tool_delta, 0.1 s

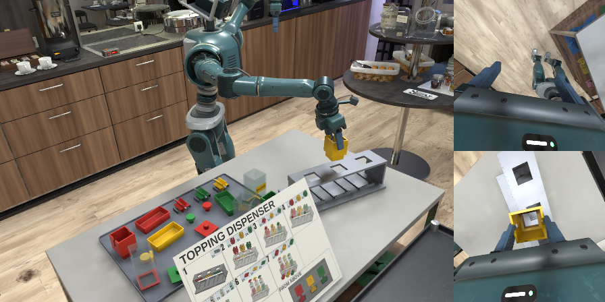R 331 614 1081, 27 96 9, 29 0 -96, 56. L 227 401 1914, 0 100 0, -18 0 -98, 110. Base. Camera 831, -3 50 86, 100 6 0

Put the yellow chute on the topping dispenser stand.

R506514520503500487495 L500500500 B500500500
